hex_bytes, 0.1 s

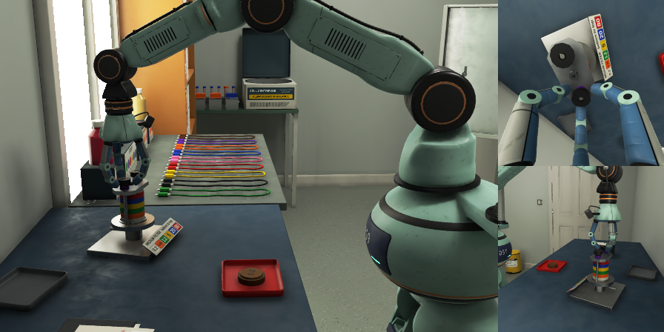R -281 346 1160, 0 100 1, 46 1 -89, 36, tips 0 -26 146, 23 13 147, -22 13 147. Base. Camera 516, 0 26 96, 100 0 0

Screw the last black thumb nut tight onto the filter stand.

8008008007FF7F1568BF7800800800800800800800800800800800800
